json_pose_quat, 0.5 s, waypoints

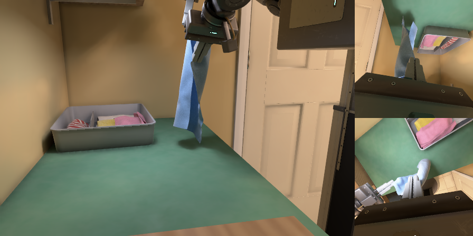R 459 -120 401, 21 8 -97, -19 -98 -12, 2. L 455 13 298, 11 -76 -64, 99 4 13, 2. Base. Camera 617 674 301, -16 -96 -24, -99 16 0
{"right": {"position": [0.459, -0.120, 0.401], "rotation": [0.048, -0.989, 0.099, -0.103], "gripper": 0.002}, "left": {"position": [0.455, 0.013, 0.298], "rotation": [0.342, 0.647, 0.635, -0.247], "gripper": 0.002}, "base": [0.000, 0.000, 0.000]}

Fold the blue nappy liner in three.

{"right": {"position": [0.462, -0.137, 0.390], "rotation": [0.065, -0.950, 0.287, -0.103], "gripper": 0.000}, "left": {"position": [0.459, 0.009, 0.316], "rotation": [0.331, 0.654, 0.647, -0.211], "gripper": 0.000}}
